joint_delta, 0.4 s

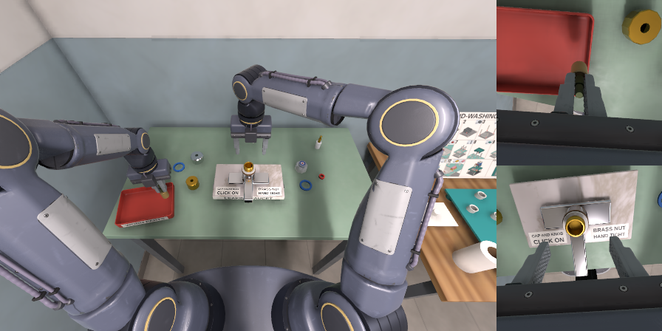R joints -17 40 23 78 -31 79 48, 482 -8 215, 0 0 -100, -2 -100 0, 72. L joints -9 21 -22 110 -16 47 10, 411 294 103, 0 0 -100, 18 -98 0, 10. Torso joints 507. Base. Head 0 52. Camera 48 1 693, 61 0 -79, 0 -100 0

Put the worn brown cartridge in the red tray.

R492507499496500498508500 L534504494502505481466490 E500500
